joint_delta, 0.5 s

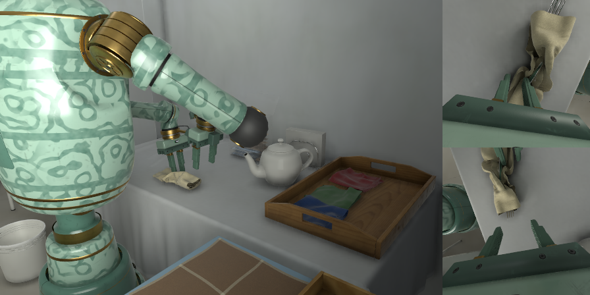R joints 51 33 -68 110 91 -105 11, 394 -92 97, -1 18 -98, 100 1 -1, 60. L joints 51 26 -76 95 81 -91 1, 411 67 25, 0 -18 -98, -100 0 0, 26. Torso joints 346. Base. Camera -332 -884 495, 68 66 -31, 69 -72 -5

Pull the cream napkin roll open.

L493498499491489511491500 B500500500
